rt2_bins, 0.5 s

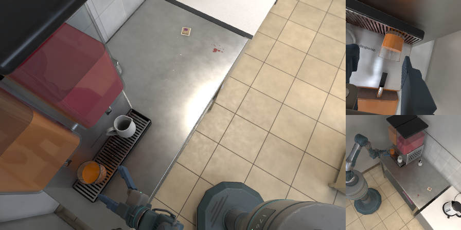R 652 189 132, 90 14 -41, -15 99 1, 90. Camera 466 51 842, 19 -29 -94, -85 -53 -1

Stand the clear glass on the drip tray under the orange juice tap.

0 119 126 132 128 128 128 0
